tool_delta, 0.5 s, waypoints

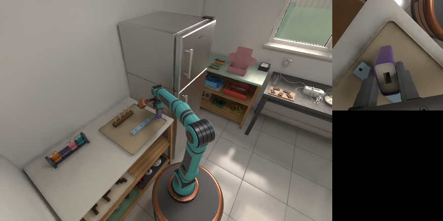R -68 918 988, 0 100 0, 32 0 -95, 27. Base. Camera 1835, 0 67 74, 100 0 0

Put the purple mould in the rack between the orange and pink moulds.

R317526480500500570497 B500500500
